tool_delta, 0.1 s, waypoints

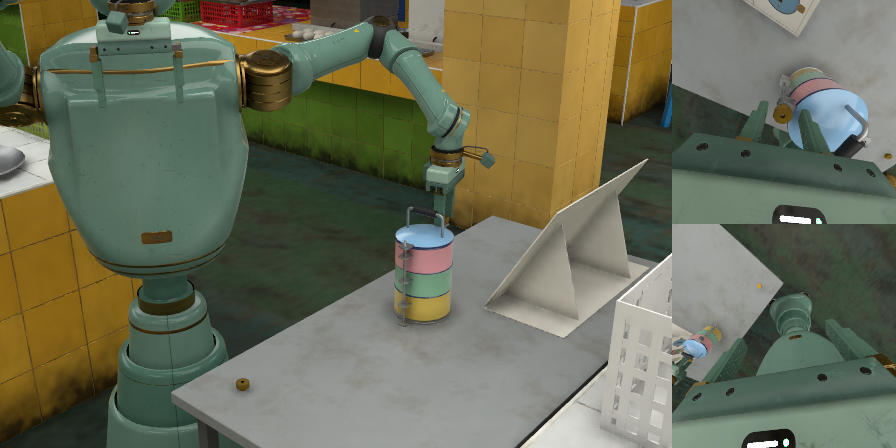R -317 333 1299, 0 100 0, -98 0 -19, 110. L 220 685 1626, -1 100 1, -45 0 -89, 44. Base. Camera 1661, -1 40 92, 100 1 0

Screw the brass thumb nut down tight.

R500499500500500500500 L499499500499500500500 B500500500
